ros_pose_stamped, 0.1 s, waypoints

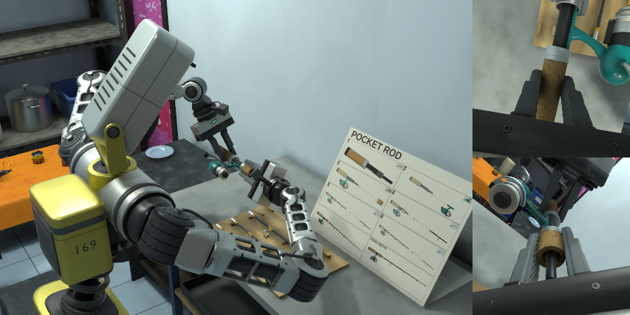R 459 112 169, 2 100 1, 55 -2 84, 26. L 459 210 174, 23 -38 -89, -96 2 -26, 25. Base. Camera -353 -1099 936, 48 75 -45, 83 -55 -3
right_pose: {position: {x: 0.4588, y: 0.1122, z: 0.1691}, orientation: {x: -0.207, y: -0.673, z: -0.682, w: 0.195}}
right_gripper: {position: 0.0263}
left_pose: {position: {x: 0.4590, y: 0.2100, z: 0.1742}, orientation: {x: 0.663, y: -0.712, z: 0.227, w: 0.046}}
left_gripper: {position: 0.0247}
base: {forward: 0.0000, left: 0.0000, turn_left: 0.000}

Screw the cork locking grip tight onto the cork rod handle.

right_pose: {position: {x: 0.4583, y: 0.1131, z: 0.1698}, orientation: {x: -0.294, y: -0.641, z: -0.650, w: 0.282}}
right_gripper: {position: 0.0000}
left_pose: {position: {x: 0.4593, y: 0.2082, z: 0.1747}, orientation: {x: 0.664, y: -0.710, z: 0.228, w: 0.051}}
left_gripper: {position: 0.0003}
